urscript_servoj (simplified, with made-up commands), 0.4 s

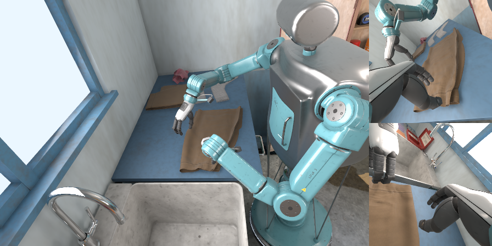R joints 59 37 -53 109 49 -73 20, 525 -116 980, 7 0 -100, 80 60 6, 45, tips 15 17 124, 21 77 125, 4 77 125. L joints 34 16 -29 109 58 -86 -31, 430 36 934, 3 -13 -99, -20 97 -13, 45, tips 15 -17 124, 21 -77 126, 4 -77 125. Torso joints 327. Base. Camera 457 686 1634, 6 -79 -61, -98 5 -17
right: servoj([1.0294, 0.6432, -0.9182, 1.9033, 0.8563, -1.2657, 0.3470])
right: rq_move(136)
right: set_thumb([0.015, 0.017, 0.124])
right: set_index([0.021, 0.077, 0.125])
right: set_middle([0.004, 0.077, 0.125])
left: servoj([0.6002, 0.2803, -0.5060, 1.9075, 1.0134, -1.5075, -0.5436])
left: rq_move(135)
left: set_thumb([0.015, -0.017, 0.124])
left: set_index([0.021, -0.077, 0.126])
left: set_middle([0.004, -0.077, 0.125])
set_torso([0.327])
set_base([0.000, 0.000, 0.0000])

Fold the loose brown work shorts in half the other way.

right: servoj([1.1076, 0.4602, -0.9936, 1.6299, 0.9991, -1.2025, 0.0346])
right: set_thumb([0.015, 0.017, 0.125])
right: set_middle([0.004, 0.076, 0.125])
left: servoj([0.5751, 0.2776, -0.5145, 1.9296, 0.9761, -1.4901, -0.5124])
left: set_thumb([0.015, -0.016, 0.124])
set_base([0.000, 0.000, 0.0001])
